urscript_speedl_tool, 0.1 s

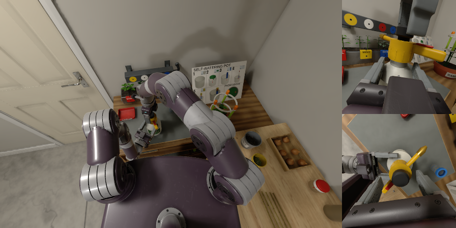R -119 726 431, 1 100 -1, 26 0 97, 85. L -128 813 419, 43 -12 90, 90 0 -43, 73. Base. Camera 950, 0 86 52, 100 0 0

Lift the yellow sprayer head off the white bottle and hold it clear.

speedl(in_tool([0.000, 0.001, 0.065, 0.02, 0.00, 1.08]), a=5) # right
rq_move(25) # right
speedl(in_tool([0.000, 0.000, 0.000, 0.00, 0.00, 0.00]), a=5) # left
rq_move(71) # left
set_base([0.000, 0.000, 0.00])
